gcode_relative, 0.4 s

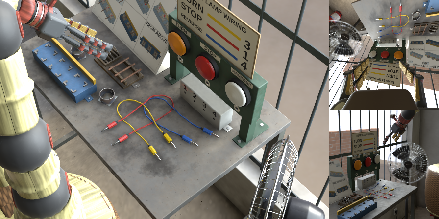R 336 337 1286, 71 -22 -67, 7 97 -24, 96. Camera -30 -650 2345, 30 52 -80, 86 -51 0

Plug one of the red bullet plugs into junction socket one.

G91 G1 X8.2 Y-13.3 Z-35.6 A-5.2 B13.7 C-6.7 S37.3
